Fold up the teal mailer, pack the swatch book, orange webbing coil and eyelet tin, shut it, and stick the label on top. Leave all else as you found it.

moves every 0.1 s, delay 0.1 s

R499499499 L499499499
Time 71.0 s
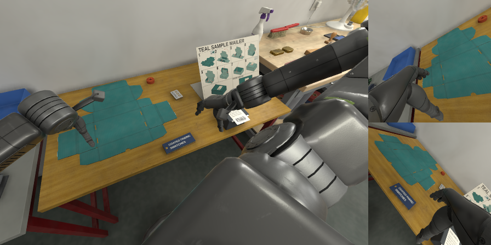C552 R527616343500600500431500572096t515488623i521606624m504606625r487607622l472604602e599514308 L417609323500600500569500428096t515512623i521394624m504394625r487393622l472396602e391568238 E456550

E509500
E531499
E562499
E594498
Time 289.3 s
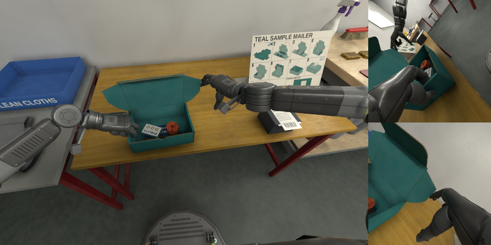C553 R527606361475589538452455575096t515489623i521602625m506604625r490540566l479539559e618551289 L448631332513596523402517486004t514462624i523443625m504443625r490457556l478459551e378590255 E495549

R487499475498494498500i504503499
R483497478497494498500
R481495481497494497500i504505498
R479494485497494497500i504505498e489484511
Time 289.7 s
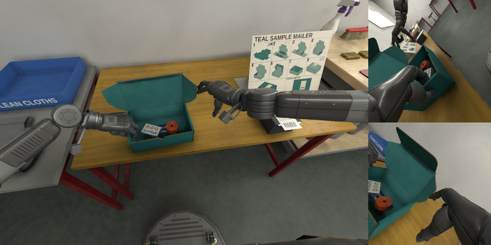C553 R522605351474591533446458573096t515489623i523601626m506604625r490540566l479539559e617548290 L448631332513596524402517485004t514462624i522443625m504443625r490457556l478459551e378590255 E495549

R476495489497494497500i503506498
R475496494498495498500
R475498499i502506498
R477499503i502504498
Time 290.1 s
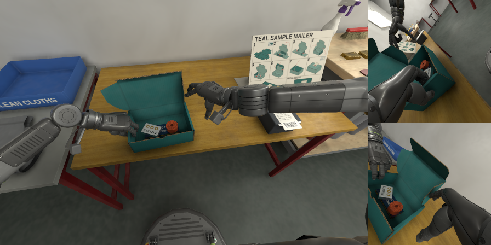C553 R512603347476593528439463570096t515489623i525604625m506604625r490540566l479539559e610544296 L448630332513596524402517486004t514462624i522443625m504443625r490457556l478459551e378590255 E495549

R480499506
R488498505i501503499
R496499501 Lt502475488
hold
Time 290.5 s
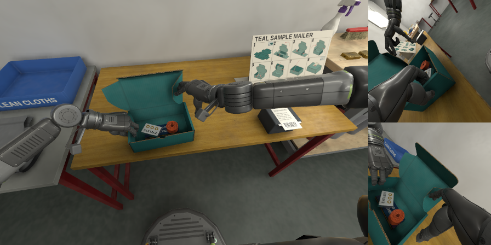C553 R505603349476593528439463570096t515489623i525604625m506604625r490540566l479539559e605545300 L448630332513596524402517486004t514461624i522442625m504443625r490457556l478459551e378590255 E495549

Ri500503499
hold
Ri499501499
R500500500
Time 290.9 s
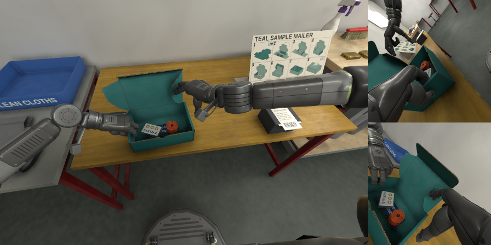C553 R505603349475593528439462570096t515489623i525606624m506604625r490540566l479539559e605545300 L448631332513596524402517485004t514462623i522442625m504443625r490457556l478459551e378590255 E495549

R500500501i500501500
Ri500501500
Ri500500501
hold
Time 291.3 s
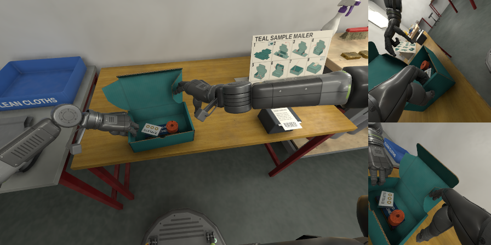C553 R505603349475593528439462570096t515489623i524606624m506604625r490540566l479539559e605545300 L448631332513596524402517485004t514462623i522442625m504443625r490457556l478459551e378590255 E495549

Ri500499500
R508500500500499500500 Lt501487495i499506498m501508496
R522500502500497500500e517494486 Lt500501500i500501500m500501500
R531499498e523495480 Li500499500m500499500
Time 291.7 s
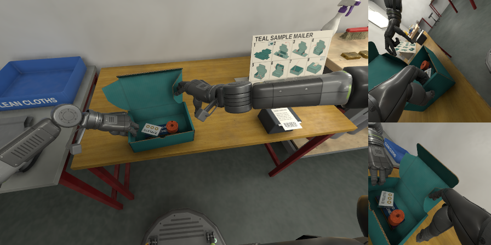C553 R507604350475593528438462569096t515489623i523601626m506604625r490540566l479539559e608544298 L448631332513596524403517486005t514462623i522442625m504443625r490457556l478459551e378590255 E495549

R528499490501500501500i500506498e523502479 Lt500501500i500498500m499498500
R520501479e521507480 L500492499500499500500t500501500i500498500m500498500
R513498470i501506498e519504481 L500475499500498500500t500502500i500497500m500497500
R503501470497501499500e507500492 L497467498500494499500t500510500i500491500m501492500r500502504l500500502
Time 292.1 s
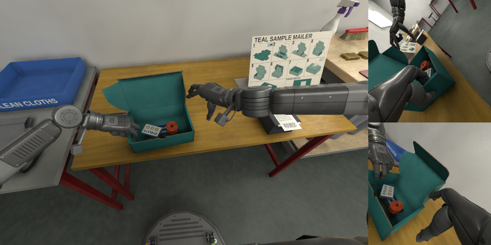C553 R518604342474592529438461568096t515489623i523604625m506604625r490540566l479539559e618546289 L448627332513596524403517484010t514465624i522439625m503440625r490457556l478459551e377589255 E495549

R489502483491504496500i500501500e486486513 L493468497501489497500t501515500i501486500m501486500r500501503l500501503
R478503493486505494500i500499500e470476527 L489475496501486496500t501518500i501483500m502483500r500502507l501502506
R475505497484505493500e464476528 L485487494501484495500t501518500i501482500m502482500r500500504e485484477
R476503498485505493500e463476524 L483491494502482494500t500518500i500482500m501482500r500500504l500500503
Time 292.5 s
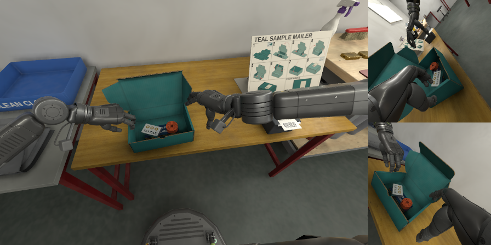C553 R511606336482597513441478578096t515489623i524604625m506604625r490540566l479539559e608538296 L444616331513595527409522466049t515484624i523420625m505421625r490459562l479461557e372582248 E495549

R477503497485505493500 L484492492502482494500t500518500i500483500m501482500r500500502l500500502
R478504496485505493500 L485493492501482494500t500518500i500485500m500483500r500500502
R478503496485505494500 L485492493501482494500t500514499m500487500
R478506496485505494500 L485493493501482494500r500501501l501500501
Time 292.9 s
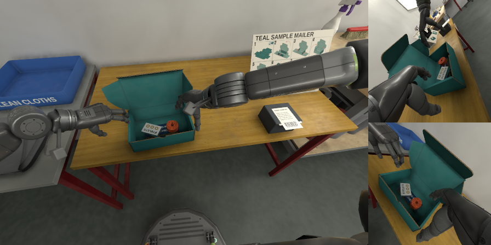C553 R503607335491599495445500583096t515489623i524604624m506604625r490540566l479539559e592530305 L438613329513594532422530446090t515505624i524400625m506401625r490459564l478461558e367573237 E495549

R478507497485505494500 L485493493501482495500i500497500r500501501
R481515497487505495500e465501513 L486493493502482495500
R487526497491503497500 L486493493502482494500
R495534498496502498500 L486492493501482494500r500500501
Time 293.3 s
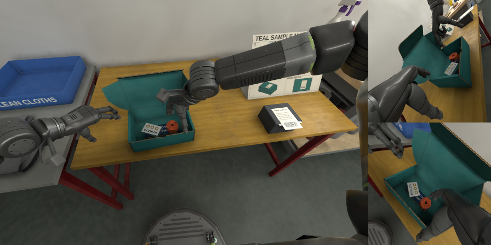C553 R494616333498596474452522585096t515489623i524604624m506604625r490540566l479539559e578532311 L430611326511592538444538426096t515510623i524396625m506396625r490460565l479461559e364564229 E495549

R500536499 L486493493501482494500
R501529499500500500500 L486492494501482495500
R501522499 L486492494501482494500
R501513500 L485492494502481494500
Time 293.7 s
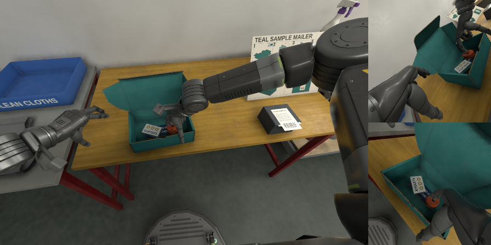C553 R493628333499596472453524585096t515489623i524604624m506604625r490540566l479539559e575540313 L424609324509591541466542416096t515510623i524396625m506396625r490460566l479461559e363554224 E495549

L485492494502481494500
L491493507501486496500
Rm500504500 L500496528501493498500
L504500541e506569522
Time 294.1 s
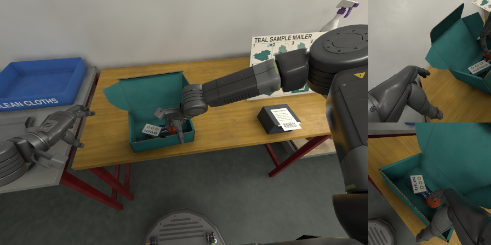C553 R493629334498597474453522585096t515489623i524604624m507602625r490540566l479539559e575541314 L419606326505589545489546412096t515510623i524396625m506396625r490460566l479461559e363559226 E495549

Rm499505501e497501501 L500500544
L501499539
Rm499507501 L507499530500500500500
Rm499508501 L512499516
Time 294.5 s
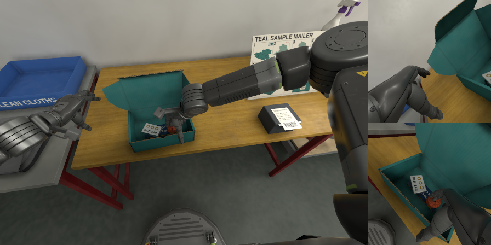C553 R493628333498597475453521585096t515489623i524604624m506601625r490540566l479539559e575539314 L420606344506589545490545411096t515510623i524396625m506396625r490460566l479461559e368578237 E495549

L513499501500502500500
Rm499509500 L513499489500503501500
Rm499509500 L513499482500504501500
Rm499510500 L517499480499505500500i502499500
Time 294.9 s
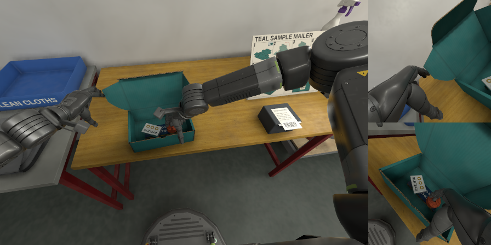C553 R493628334498597475453521585096t515489623i524604624m506601625r490540566l479539559e575539314 L425605341506589545486545412096t515510623i521397625m506396625r490460566l479461559e368579237 E495549

R503506498m500510500 L521498482498506500500
Rm501511500 L525497486497506500500i504498499
L526496490496506501500i504497499
L526496495496506501500i505497499
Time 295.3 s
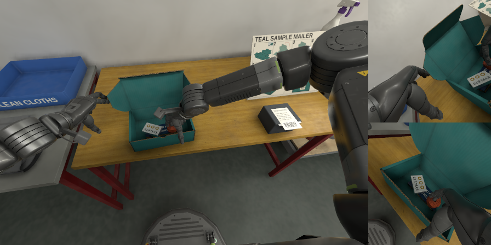C553 R493628334498597475453521586096t515489623i524604624m506603626r490540566l479539559e575539314 L432605335509590542481543412096t515510623i522399626m506396625r490460566l479461559e368579238 E495549

Rm500510499 L526496500496506501500i504495498
Rm500510499 L526496504496505501500i503495498
L525497508i503494498
L522499512i502493498
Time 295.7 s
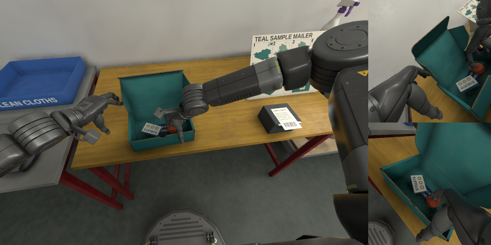C553 R493628333498597475453521586096t515489623i524604624m506604626r490540566l479539559e575539314 L443603334511593536474538411096t515510623i524399626m506396625r490460566l479461559e373585248 E495549

Rm500509499 L519499515500501500500i502493498
Rm499505499 L514499513
Rm499502500 L507499507
Rm499501500 Li500497499
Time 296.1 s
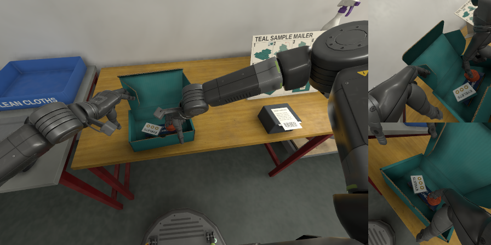C553 R493628333498597475453521586096t515489623i524604624m507611624r490540566l479539559e575539314 L450603339511593536474537411096t515510623i525395624m506396625r490460566l479461559e378590254 E495549

Rm498499501 Li500497499
Rm498498501
Rm498497502 Li500499499
Rm498496502 L501500501i499499500
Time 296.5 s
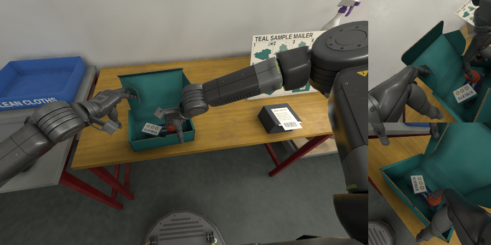C553 R493628334498597475452521585096t515489623i524604624m507610624r490540566l479539559e575539314 L450603339511593536473538411096t515510623i525394624m506396625r490460566l479461559e378590254 E495549

Rm498495502 L500501502
Rm498494503 Li499500500
Rm498493503
Rm498493503
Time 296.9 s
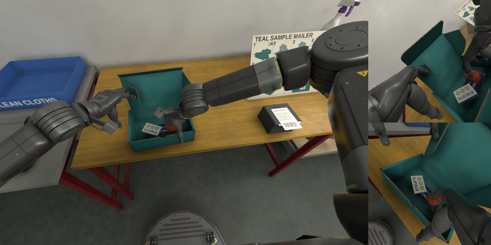C553 R492628334498597475452521585096t515489623i524604624m507609624r490540566l479539559e575539314 L449603340511593536473538411096t515510623i524395624m506396625r490460566l479461559e378590254 E495549

Rm498492502 Li499500500
Rm498491502 Li499500500
Li500501500
Rm498491502 Li501500500
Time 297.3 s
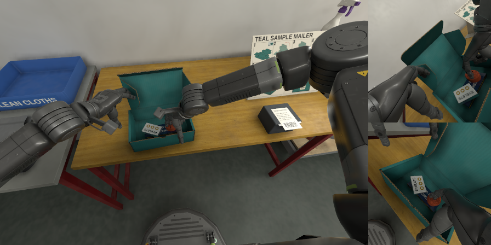C553 R492628334498597475452521585096t515489623i524604624m506606625r490540566l479539559e575539313 L449604340511593536473538411096t515510623i523396625m506396625r490460566l479461559e378590254 E495549

Rm498494502
hold
Rm499500501 Li501500500
Rm500502501 Li501501500
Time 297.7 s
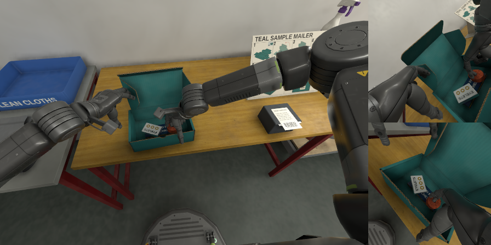C553 R493628334498597475452521585096t515489623i524604624m505598626r490540566l479539559e575539314 L449604340511593536474538411096t515510623i523397625m506396625r490460566l479461559e378590254 E495549

Rm500504501 Li501502500
Rm500505501 Li500502501
Rm500506501 Li500504502
Rm500507500 Li500504501
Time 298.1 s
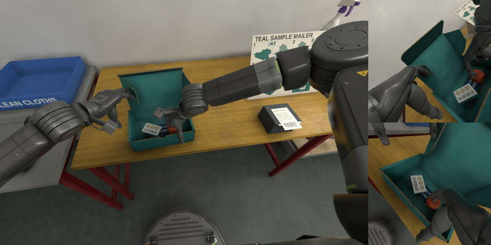C553 R493628334498597475453521585096t515489623i524604624m506599626r490540566l479539559e575539314 L449603340511593536473538411096t515510623i524400626m506396625r490460566l479461559e378590254 E495549

Rm500508500
Rm500509500 Li500499499
Rm500510500
Rm500510500 Li500499500
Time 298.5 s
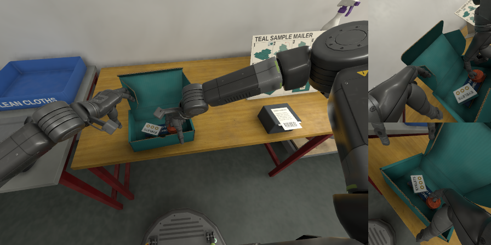C553 R493628333498597475453521586096t515489623i524604624m506600626r490540566l479539559e575539314 L449603340511593536473538411095t515510623i523404626m506396625r490460566l479461559e377590254 E495549

Rm500511499 Li500501501
Rm500512499
Rm501512499 Li500499500
Rm501513499 Li500497499
Rm501514499 Li501496499
Li501495499
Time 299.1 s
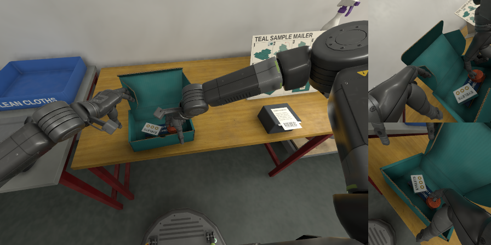C553 R493628333498597475453521586096t515489623i524604624m507602625r490540566l479539559e575539314 L449603340511593536473538411095t515510623i523405627m506396625r490460566l479461559e377590254 E495549

Rm500511499
Li500496499
Rm498503500
Rm498499501 Li500496498
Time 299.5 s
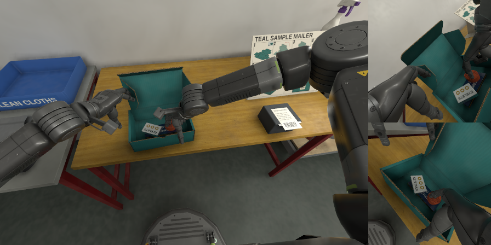C553 R493628334498597475453521586096t515489623i524604624m508613624r490540566l479539559e575539314 L449604340511593536473537411096t515510623i523402627m506396625r490460566l479461559e378590254 E495549

Rm497498501
Rm497496502 Li501496498
Rm497494502 Li500499500
Rm497493502 Li500501501
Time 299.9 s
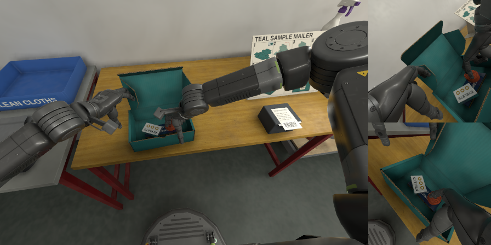C553 R492628334498597475452521585096t515489623i524604624m507612624r490540566l479539559e575539314 L449604340511593536473537411096t515510623i523401625m506396625r490460566l479461559e378590254 E495549

Rm497492502 Li500502501
Rm497491503
Rm497490503 Li500499500
Rm497489503 Li500499500
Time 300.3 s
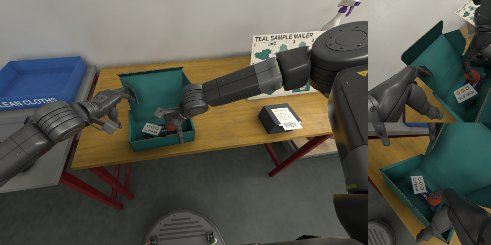C553 R492628334498597475452521585096t515489623i524604624m507611624r490540566l479539559e575539313 L449603340511593536473538411095t515510623i523403627m506396625r490460566l479461559e378590254 E495549

Rm497488503
Rm498491502
Rm499494502
hold
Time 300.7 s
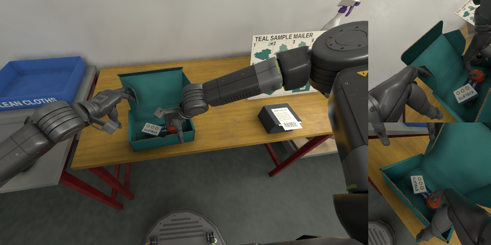C553 R493628334498597475452521585096t515489623i524604624m505598626r490540566l479539559e575539314 L449603340511593536473538411095t515510623i523403627m506396625r490460566l479461559e378590254 E495549

Rm500501501 Li501498499
Rm500503501
Rm500505500
Rm501506500
Rm501508500 Li501499500
Rm501509500 Li501500500
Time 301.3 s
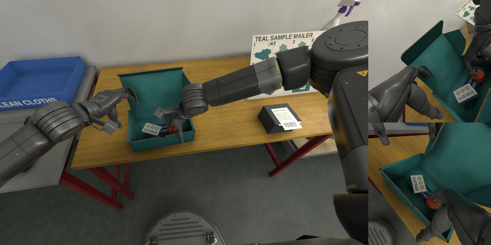C553 R493628333498597475453522585096t515489623i524604624m506598625r490540566l479539559e575539314 L449604340511593536473538411095t515510623i523403626m506396625r490460566l479461559e378590254 E495549

Rm500510500 Li501501500
Rm500511500
Rm500511500 Li500501501
Rm501512500
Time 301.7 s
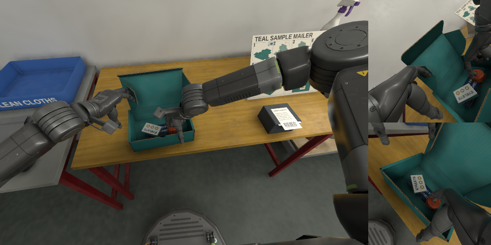C553 R493628333498597475453522586096t515489623i524604624m506599625r490540566l479539559e575539314 L449603340511593536473538411095t515510623i524405627m506396625r490460566l479461559e377590254 E495549

Rm501513500 Li500501501
Rm501514499
Rm501515499 Li500499499m501499500
Li500497499
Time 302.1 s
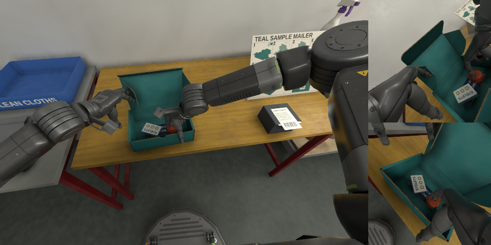C553 R493628334498597475453521586096t515489623i524604624m507607625r490540566l479539559e575539314 L449603340511593536473538411094t515510623i523406628m506396625r490460566l479461559e378590254 E495549

Li500493499
Rm498503500 Li500492498
Rm498500501 Li501491498
R503505498t500505501i500497501m498497501 L500499500t500496501i501495498m500501500
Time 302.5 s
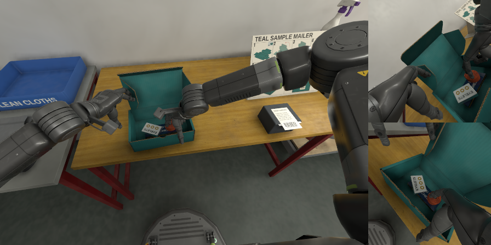C553 R493628334498597475452521586096t515489623i524604624m508612624r490540566l479539559e575539314 L449604340511593536473537411096t515510623i523401626m507395625r490460566l479461559e378590254 E495549

R503491498t500511501i500490501m498488501 L490499493t500488501i501502499m500507500
R503473498497501499500t500515501i500486501m498483501e504480495 L477500484501500500500t500484501i500509500m500512500
R503457498t500512500i500489500 L468502484503498500500t500487500i500512500m500512500
R505453497t500509500i500490500m500489500 L464504490504496499500t500495500i500511500m500512500
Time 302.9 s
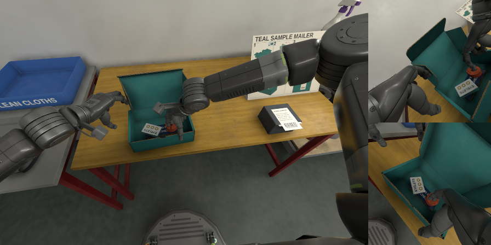C553 R494619333498596473453523586074t515504625i524590626m506596625r490540566l479539559e577533311 L441605335511592538474539412072t515495624i524408626m507407625r490460566l479461559e371584243 E495549

R515459498499501500500i500496500m500488500 L473499500498500499500t500497500i500499500m500501500
R529466501i500496500m500495500 L487488510490506498500t501487500i500503500m500505500r500500498l500500499
R540474502m500495500e537488481 L496480515486510498500t500497500i500503500r500501500l500500501
R545479502t500504500i500499500m500499500r500500499e539491478 L498479515485512497500i500503500m500505500l500500501
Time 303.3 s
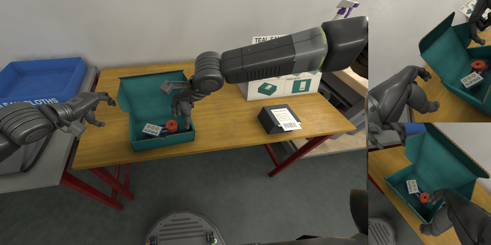C553 R504604333498596473454523586062t515509625i524585626m506587625r490540566l479539559e589526305 L433601338515595527470531410057t515486624i524414626m507414625r490460565l479461559e369576243 E495549

R546481501t500499500r500500499e540496476 L497479513485513497500i500502500r500500501
R544481501t500503500i500498500m500498500e537500476 L497479512486513497500
R529483511500494502500t500499500i500500499r500500501 L497479512486512497500t500501500
R511486524499488505500 L498480513485512498500
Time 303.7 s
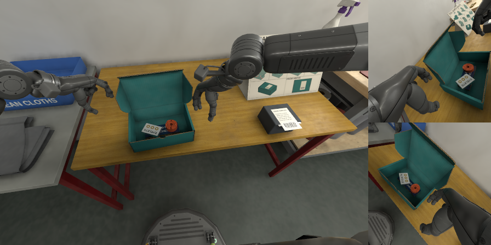C553 R521596335498596473451522584058t515511625i524583625m506585625r490540566l479539559e604526296 L431593343522597503454513412060t515490624i524415626m507416626r490460566l479461560e372575257 E495549

R501488532499485507500i500501500 L499480516485512498500
R498488533500484508500 L501478520486512497500
R498488531500484508500 L509477526489510498500
R499487531500484508500 L519476532493506499500
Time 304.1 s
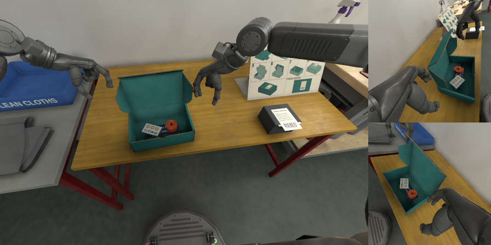C553 R521591349493595470431517570059t515510625i524584625m506584625r490540567l479539559e603534299 L432583351524595479439498421060t515490624i524415626m507416626r490460566l479461560e383571276 E495549

R500487531500484508500e483515515 L524488531497503500500
R499487531500484507500e477514517 L524504526
R492485533501485507500e467513521 L520520516
R484483534501486506500e456510522 L514530507500499500500
